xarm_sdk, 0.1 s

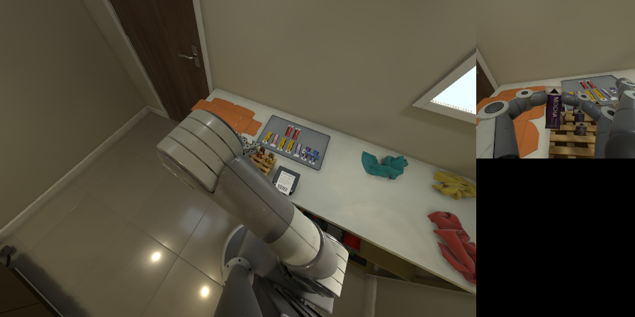R 437 386 1046, 98 -11 -13, -13 -98 -15, 23, tips 0 -26 158, 30 113 166, 0 20 159, -30 113 166. Base. Camera 0 185 1659, 45 21 -87, 41 -91 0
arm.set_servo_cartesian([436.9, 385.7, 1045.8, -130.9, -78.4, -56.3])
arm.set_gripper_position(127)
arm.move_thumb(0.0, -26.1, 157.9)
arm.move_index(30.3, 112.9, 166.0)
arm.move_middle(0.0, 19.9, 159.5)
arm.move_ring(-30.3, 113.0, 166.2)
base.move(0.0, 0.0, 0.0)

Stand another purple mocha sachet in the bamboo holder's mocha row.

arm.set_servo_cartesian([422.6, 397.8, 1004.4, -244.3, -83.3, 55.4])
arm.set_gripper_position(109)
arm.move_thumb(0.0, -24.4, 157.1)
arm.move_index(30.3, 113.0, 165.6)
arm.move_middle(0.0, 18.1, 158.6)
arm.move_ring(-30.3, 113.2, 165.5)
